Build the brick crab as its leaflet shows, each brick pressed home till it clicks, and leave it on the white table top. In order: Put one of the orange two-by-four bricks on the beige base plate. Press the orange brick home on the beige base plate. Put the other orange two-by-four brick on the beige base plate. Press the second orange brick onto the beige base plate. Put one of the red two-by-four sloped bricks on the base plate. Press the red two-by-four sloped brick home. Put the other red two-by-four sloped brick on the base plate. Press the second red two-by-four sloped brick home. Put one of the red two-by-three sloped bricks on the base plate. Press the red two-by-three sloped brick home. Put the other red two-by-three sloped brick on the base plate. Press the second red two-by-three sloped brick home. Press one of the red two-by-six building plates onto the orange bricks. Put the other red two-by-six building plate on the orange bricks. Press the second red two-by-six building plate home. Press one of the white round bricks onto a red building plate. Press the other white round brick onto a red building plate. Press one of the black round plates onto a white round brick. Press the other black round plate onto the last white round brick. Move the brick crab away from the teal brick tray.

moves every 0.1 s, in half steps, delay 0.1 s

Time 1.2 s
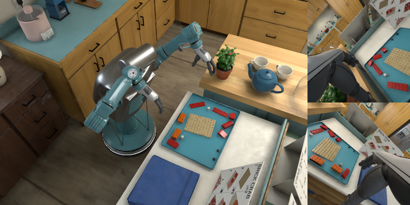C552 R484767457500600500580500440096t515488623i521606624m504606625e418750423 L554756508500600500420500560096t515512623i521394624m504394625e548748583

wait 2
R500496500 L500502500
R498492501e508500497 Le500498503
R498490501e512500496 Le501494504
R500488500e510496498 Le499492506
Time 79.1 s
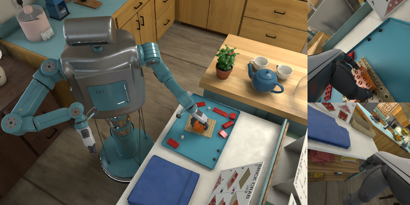C552 R409787408500600500534500406054t515500624i516595625m506543574e328740415 L548818453500600500408500539040t515492624i515419625m507455563e499783530

L498504501t501475497i503523496
L498510501t501472496i503526495
L498512501t501471496i503528495
L498514501
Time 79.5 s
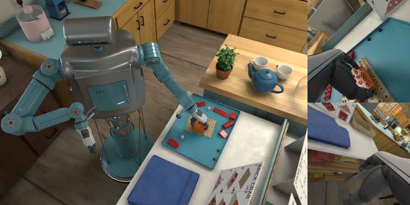C552 R408786408500600500534500406054t515500624i516595625m506543574e328740415 L548818453500600500408501539039t515491624i515419625m507455563e498783530

L500518503
L498522504
hold
hold
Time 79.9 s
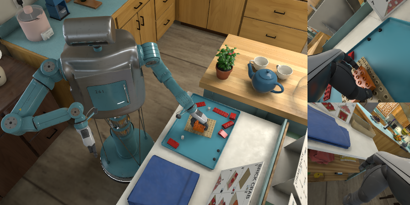C552 R408787408501600500534500406054t515500624i516595625m506543574e328740415 L548819453501600499408501539039t515491624i515419625m507455563e498783530

L500514503t501478498i502521497
L498508501t501493500i501507500
L500504500t500501500i500499500
L500500500t500501500i500499500
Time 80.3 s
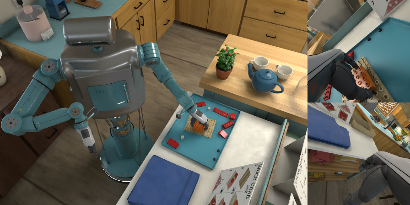C552 R408787408500600500534500406054t515500624i516595625m506543574e328740415 L548818453500600500408500539041t515492624i515418625m507455563e498783530

L500496500t500502500i500499500
L500492500t500502500i500498500
L502482499t500505500i500493500m500501502
L508474497t500508500i500489500m500501505
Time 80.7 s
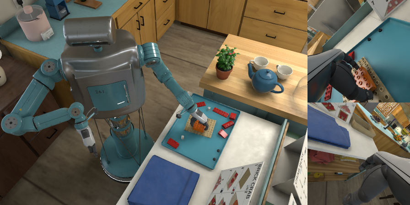C552 R409786408500600500534500406054t515500624i516595625m506543574e328740415 L548817453500600500408500539046t515496624i514414625m507455563e499783530

L526478489t500505500i500492500m500502507
L543490482i501497500m500501507
L547498479t501499500m500500506
L540502484t500499500
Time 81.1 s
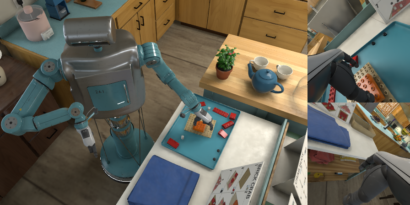C552 R409786408500600500534500406054t515500624i516595625m506543574e328740415 L556814450500600500408500539053t515500624i515407625m507457572e505783525

L521508492
L506516498
L498518501
L496524505m500500501
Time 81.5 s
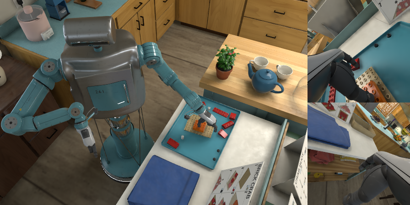C552 R408786408501600500534500406054t515500624i516595625m506543574e328740415 L559815449500600500408500540054t514501624i515407625m507456574e507783524

L496528505t502499500
L495532506
L495532506t502498501
hold
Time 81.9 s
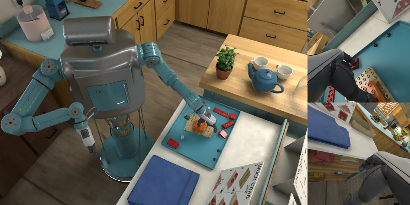C552 R408787408501600500534500406054t515500624i516595625m506543574e328740415 L559816449498600500408499540053t514500624i515407625m507456574e507783523

L496522505t503499501
L498514504
L500504503
L500494500t503500501
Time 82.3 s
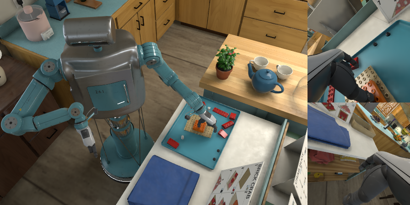C552 R408787408500600500534500406054t515500624i516595625m506543574e328740415 L559816449498600501408498540052t515499624i515407625m507456574e507784523

L499486498
L499482498t501500500
L500488500t499500499
hold
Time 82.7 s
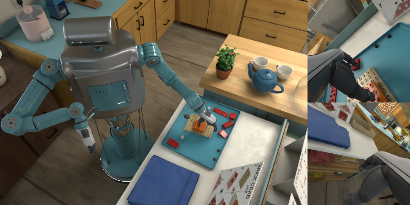C552 R408786408500600500534500406054t515500624i516595625m506543574e328740415 L559813449500600500408500539052t517499625i515407625m507456574e507784523

Lt498501500
hold
L500498500t499497500i500503500
L504488502500496500500t500492501i500507501m500500499e512498499
L513478505500490500500t500499500i500502500m499500500e516498491
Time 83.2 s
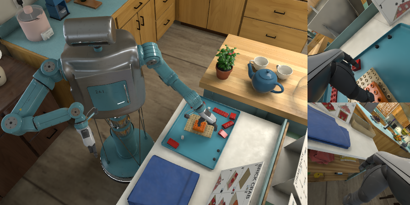C552 R408787408500600500534500406054t515500624i516595625m506543574e328740415 L559812449500600500408500539048t515497625i515410626m507456574e508783523

L536484509500472500500t500498500i500504500e512504475
L558496516500456500500t500489500i500512500m500500498
L571502521500444500500t500501500i500501500m501500500
L578504524500438500500t500503500i500495500m500500501
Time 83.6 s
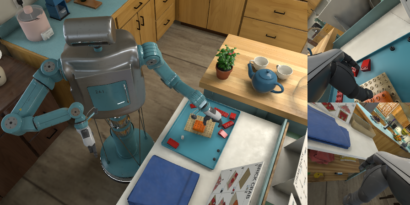C552 R409786408500600500534500406054t515500624i516595625m506543574e328740415 L570810452500600499401500511038t515490625i515419626m506456573e510785516

L578504524502438499500t500506499m500500501
L578502524502438499500
L574502521502442499500
L563504520502450499500e534486451
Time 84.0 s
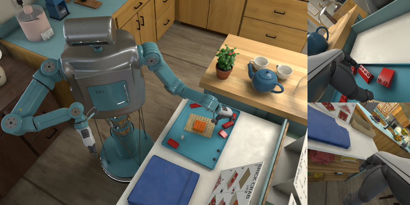C552 R409786408500600500534500406054t515500624i516595625m506543574e328740415 L586811457499600500406499467047t515496624i515411626m506456574e516784502

L538514512502470499500
L516522506500488500500
L506516501
hold
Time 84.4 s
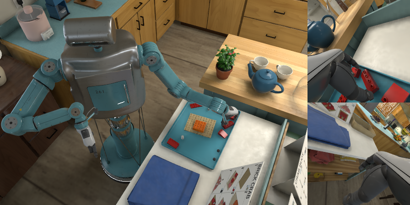C552 R409787408500600500534500406054t515500624i516595625m506543574e328740415 L591814459499600500411499454048t515496624i515411626m506456574e519783498

hold
hold
L500514503
L501528504500498497500
L501534504
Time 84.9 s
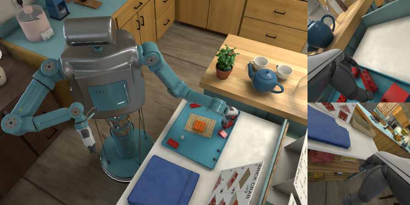C552 R409786408500600500534500406054t515500624i516595625m506543574e328740415 L591816459500600500411500454048t515496624i515411626m506456574e518783498

L498528501500500500500
L498516501
L500506500
hold
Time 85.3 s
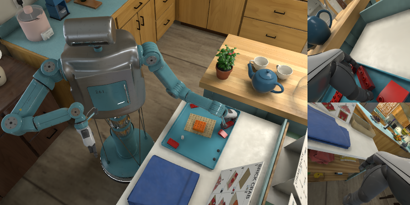C552 R409787408500600500534500406054t515500624i516595625m506543574e328740415 L591821459500600500412500453048t515496624i515411626m506456574e517784499

hold
Lt500496500i500501500
Lt500493500i500503500
hold
Lt500495500i500503500
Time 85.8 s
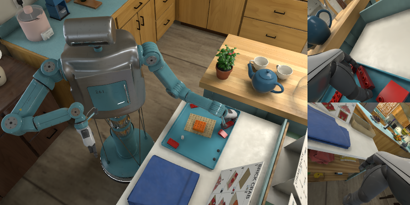C552 R409787408500600500534500406054t515500624i516595625m506543574e328740415 L591821459500600500412500453041t515491624i515413626m506456574e517784499

Lt500496500i500503500
Lt500499500i500499500
Lt500494500i500506500m500500499
Lt501488499i501512499m500500497
Lt501485499i501516499
Lm500500497
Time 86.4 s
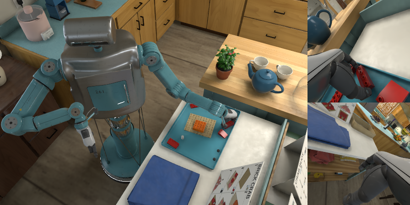C552 R409787408500600500534500406054t515500624i516595625m506543574e328740415 L591821459500600500412500453038t515488624i515415625m506456571e517784499

Lt501483498i501516499m500500497
Lm500500497
Lm500500497
L500496500m500500497
L500482500
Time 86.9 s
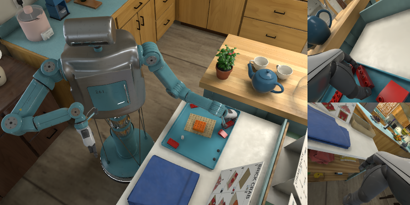C552 R409787408500600500534500406054t515500624i516595625m506543574e328740415 L591821459500600500412500453037t515488624i515415625m506456568e517784499

L499470498500506500500m500500497
L490472497500522500500
L482484495500540500500
L476492497500552500500m500499498e492498562
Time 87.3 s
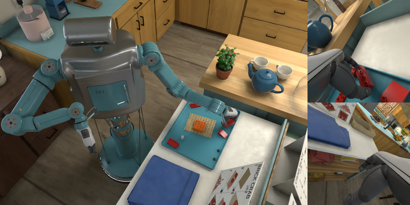C552 R409787408500600500534500406054t515500624i516595625m506543574e328740415 L590815459500600500407500463037t515488624i515415625m506456564e517784503

L475494496500558500500
L474494494500562500500
L474494494500562500500
L472494495498562501500
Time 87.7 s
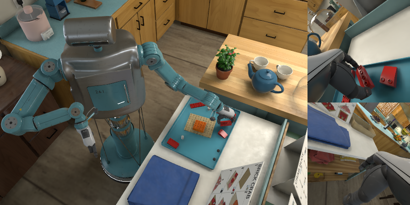C552 R409787408500600500534500406054t515500624i516595625m506543574e328740415 L585814458501600500400501506038t515488624i515415625m506455563e515782517

L474494494498562501500
L475494496500562500500
L474494494501562502500
L474494494500562503500
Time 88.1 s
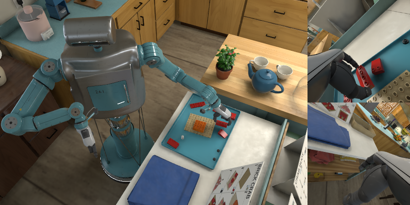C552 R409787408500600500534500406054t515500624i516595625m506543574e328740415 L579813457501600501413500549038t515488624i515415625m506455563e518776529

L474494494498562501500
L475496496498560501500
L475494496500560500500
L475494496500562500500
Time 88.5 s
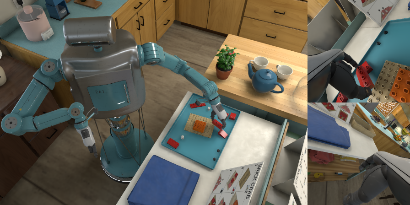C552 R408787408500600500534500406054t515500624i516595625m506543574e328740415 L573812455501600500443500582038t515488624i515415625m506455563e523768537

L474494494498562501500
L474496494500562503500
L474494494501562502500
L472494495500562500500
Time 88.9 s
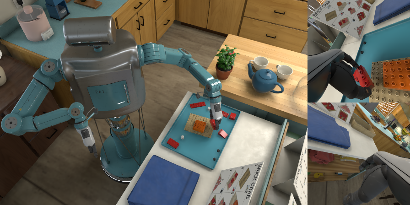C552 R409787408500600500534500406054t515500624i516595625m506543574e328740415 L568810454500600500486500599038t515488624i515415625m506455563e531759539

L474494494500562500500
L475496496501556502500
L479496495498548501500
L486506498498532501500
